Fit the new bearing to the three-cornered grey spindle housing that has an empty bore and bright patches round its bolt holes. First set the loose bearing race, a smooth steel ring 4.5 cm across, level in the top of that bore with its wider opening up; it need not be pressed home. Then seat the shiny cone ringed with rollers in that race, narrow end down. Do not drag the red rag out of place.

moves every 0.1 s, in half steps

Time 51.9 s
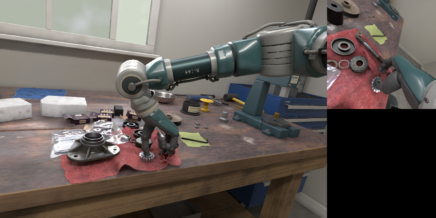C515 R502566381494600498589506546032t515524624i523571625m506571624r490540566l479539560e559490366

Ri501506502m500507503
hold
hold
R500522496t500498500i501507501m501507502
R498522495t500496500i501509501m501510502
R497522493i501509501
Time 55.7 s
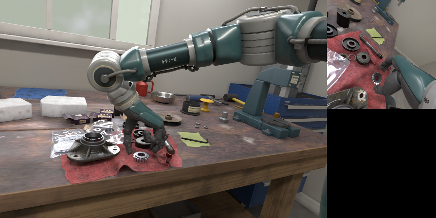C515 R493562377502600501589498546051t515514624i523580625m507580625r490540566l479539560e546486362

R498524496
R498520496
R499514498
R499508498
hold
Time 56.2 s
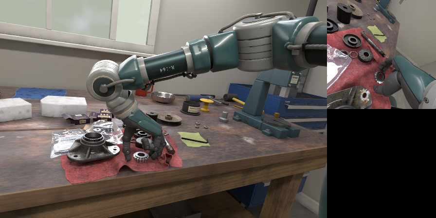C515 R493566377502600501589498546051t515514624i523580625m507580625r490540566l479539560e545489362

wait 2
Rt500507500i500495500m500494500
Rt500512500i500489500m500489500
Ri500488500m500488500
Rt500504500i500498500m500498500l500500499
Rt501511498i499497499m500497498r500500497l500500498
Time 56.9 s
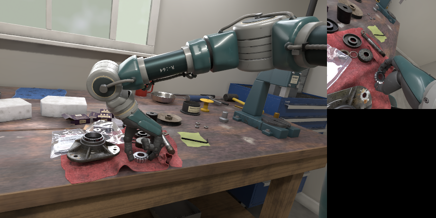C515 R493566377502600501589498546036t515521625i524571626m507571626r490540566l479539560e545489362

Rt501519496i499494498m499494497l501500497
R501494497t501518495i499492498m499491497r500500497
R501482497t501519495i499489498m499489497r500500497l501501497
R498468496500502500500m500489497r500500497
R498456496r500500497l500500498
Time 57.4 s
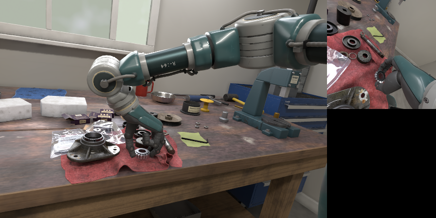C515 R493563377502600501589498545033t515524624i523572625m506572625r490540561l479540555e546487362

R499454498r500500497l500500498
R499462498
R499478498r500501497l500501498
R499490498
hold
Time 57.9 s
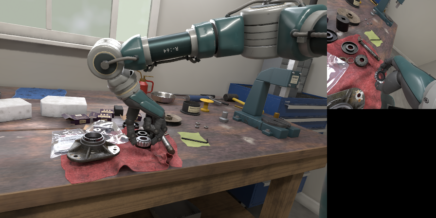C515 R493555377502600501589498545033t515524624i523571625m506572625r490541558l479541553e547482362

Rr499501499l500501498
hold
R496490495502494499500t500516496i499491498m500491498r499501499
R491476495502484499500t500514497i499492498m500492498r500501499
R473464494500476500500t500512497i499493498m500493498r500502499
R451458493500470500500t500511498
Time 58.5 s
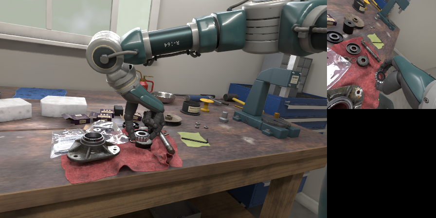C515 R490551376502600501584498554033t515523624i523571625m506572625r490543556l478542551e546479361

R429468492500464500500i500494499m500494498r500501500
R410482489500462500500t501511498i500495499
R409494487502464499500m500495499
R417502491502466499500t501511498e449532474
R436504493500474500500e464546483
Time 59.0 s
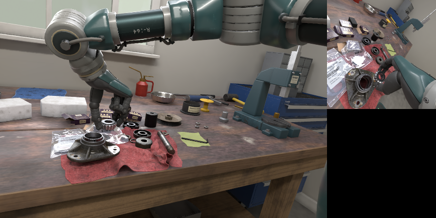C515 R468546374502600502561497579034t514522624i524571625m506572625r490543556l478542551e532479354

R458504494501484502500i499496499e475540489
R478502494501490502500t501510498e489522494
R492500497e495514498
Re497504499
hold
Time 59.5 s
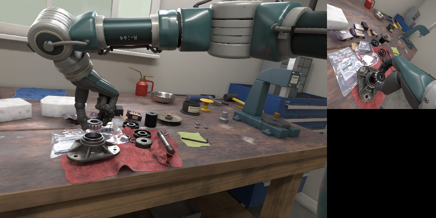C515 R462547374502600502554498584034t515522624i524571625m506572625r490543556l478542551e529485353

hold
R501502497
R500506500e500516500
R500510500
R500510500e498522501
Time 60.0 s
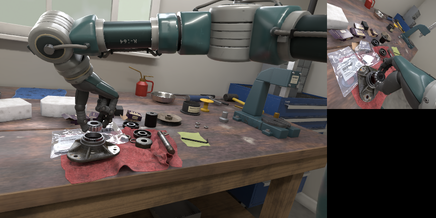C515 R462548374502600502554498584034t515522624i524571625m506572625r490543556l478542551e529487353

R499508498503500501500e500518500
R501512497e497512499
R501510497e495510498
R501510497
R501510497
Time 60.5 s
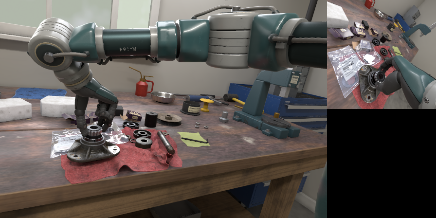C515 R462551374501600503554497584034t515522624i524571625m506572625r490543556l478542551e529490353

R501508497e497518499
R501508497e497522499
R501506497e502518499
R501506497e499512498
R501506497e499510498
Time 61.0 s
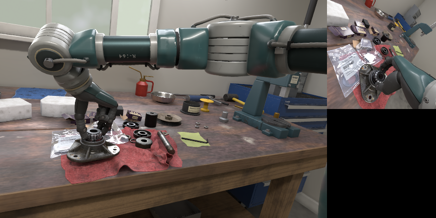C515 R462553374501600503554497584034t515522624i524571625m506572625r490543556l478542551e530494353

R501498497e497500499
hold
hold
hold
hold
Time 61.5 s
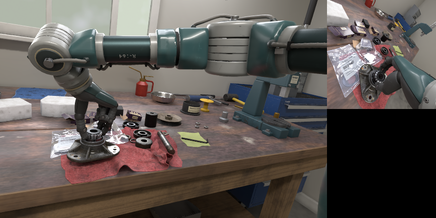C515 R462553374501600503554497584034t515522624i524571625m506572625r490543556l478542551e530494353

hold
Rt500507499i500497500m500497499
Rt500502500i500499500m500499500
Rt500499500i500501500m500501500
Rt500498500i500501500m500501500
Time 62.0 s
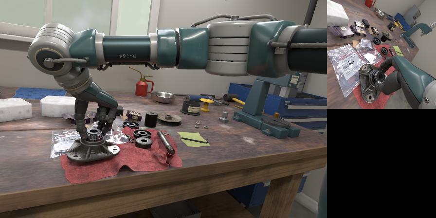C515 R462553374501600503554497584036t515521624i524572625m506573626r490543556l478542551e530494353

Ri500502500m500502500
hold
Rt500498500i500503500m500503500
R499498498t500495500i500505500m500505500r500500503l500499501
Rr500498506l501498505
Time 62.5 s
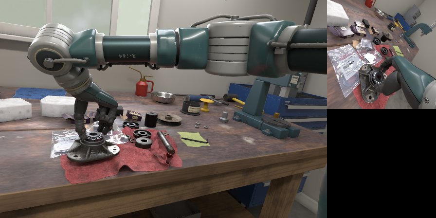C515 R462553374501600503554497584045t514517624i524577625m506578626r490543557l478541551e530494353

Rr500496505l500498504
Rt501498500r500498505
Ri500501500r500500503l501498503
R501498497t501498500i500502500m500501499r500501503
R501492497t500499500r500500502
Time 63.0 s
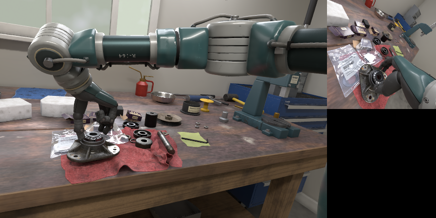C515 R462553374501600503554497584051t515514624i524580625m506579625r490541564l479538557e530494353

R502484499m500501500r500500502l500500501
R502476499r500499501l500501501
R499472498
R498470496r500500501l500501501
R501474497l500500501
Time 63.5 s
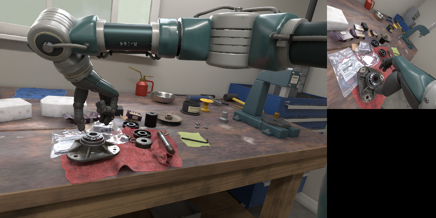C515 R461546374501600503554497584052t515514624i524580625m506580625r490540566l479539559e530490353

R501486497l500500501
R501496497
hold
hold
R498498486498508501500t500504500i500496500m500496500
R498498470495518504500t500510500i500491500m500490500
